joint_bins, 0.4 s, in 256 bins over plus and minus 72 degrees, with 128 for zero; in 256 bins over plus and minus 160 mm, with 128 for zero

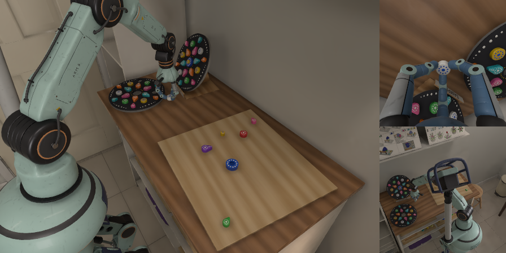R joints -27 36 90 -6 46 -65, 471 252 63, 0 -1 -100, -11 99 -1, 23, tips 0 -19 146, 18 11 146, -17 10 146. Torso joints 258. Base. Camera 66 -633 721, 37 66 -66, 85 -52 -5

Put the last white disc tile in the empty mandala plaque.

111 140 106 126 139 147 16 128 128 128 128 128 128 129 127 128 128 128 128 128
